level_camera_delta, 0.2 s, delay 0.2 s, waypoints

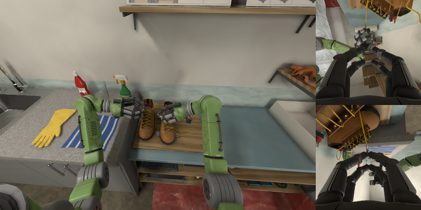R 25 480 448, -80 55 26, -28 5 -96, 1, tips 18 -10 147, 18 7 147, -18 7 147, -18 -4 148. L -79 420 437, 97 20 11, -8 -15 99, 14, tips 18 15 147, 18 -15 147, -18 -15 146, -18 15 147. Base. Camera 728, 0 67 74, 100 -1 0

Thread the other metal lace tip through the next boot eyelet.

R514456504489497534499t500507497i500489495m500487494r500513494 L520448518475502478501t500500499i500499500m500501500r500499499 B499499500
